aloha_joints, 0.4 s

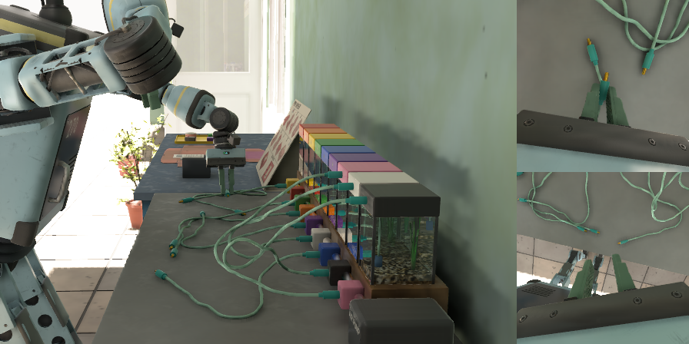R joints 117 40 -60 140 111 -103 77, 284 -138 1174, 19 10 -98, 44 -90 -1, 30. L joints 92 69 -95 99 100 -60 -61, 447 354 877, 4 -35 -93, -100 -10 0, 12. Torso joints 475. Base. Camera 420 -1527 1294, 6 98 -19, 100 -6 1
[1.601, 1.210, -1.665, 1.725, 1.751, -1.045, -1.066, 0.11, 2.036, 0.694, -1.053, 2.435, 1.931, -1.804, 1.347, 0.27, 0.475, 0.000, 0.000, 0.000]

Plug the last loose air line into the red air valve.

[1.638, 1.156, -1.717, 1.735, 1.545, -0.882, -0.343, 0.00, 2.029, 0.696, -1.057, 2.436, 1.925, -1.801, 1.344, 0.27, 0.476, 0.000, 0.000, 0.000]
